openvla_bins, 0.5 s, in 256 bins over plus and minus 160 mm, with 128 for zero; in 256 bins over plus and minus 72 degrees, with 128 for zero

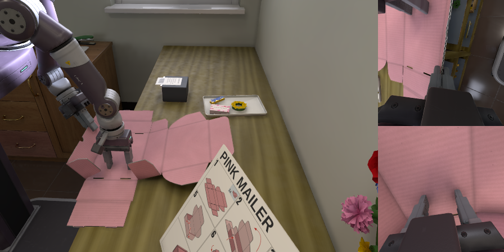R -222 122 862, 1 82 57, 100 3 -6, 55. L -348 7 965, 54 80 25, -82 43 38, 6. Base. Camera 1383, -1 -82 -57

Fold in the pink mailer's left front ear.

128 128 128 128 128 128 149 128 128 128 128 128 128 81 128 128 128
